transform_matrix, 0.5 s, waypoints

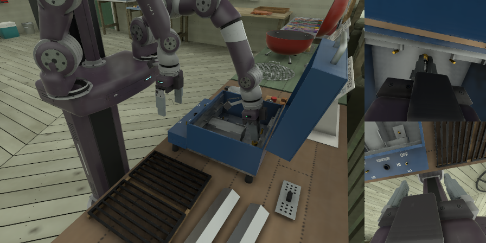R 286 23 207, 0 0 -100, 0 -100 0, 94. L 570 165 93, 26 0 -97, 0 -100 0, 10. Base. Camera 676 -523 594, -44 70 -56, 85 53 0
right matrix: 1.000 0.000 -0.002 0.286 0.000 -1.000 -0.002 0.023 -0.002 0.002 -1.000 0.207; gripper: 0.094
left matrix: 0.965 0.001 0.262 0.570 0.000 -1.000 0.003 0.165 0.262 -0.003 -0.965 0.093; gripper: 0.010
base: 0.000 0.000 0.000

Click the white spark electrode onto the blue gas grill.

right matrix: 1.000 0.000 -0.002 0.286 0.000 -1.000 -0.001 0.023 -0.002 0.001 -1.000 0.207
left matrix: 0.965 0.001 0.263 0.570 0.000 -1.000 0.003 0.165 0.263 -0.003 -0.965 0.085; gripper: 0.000
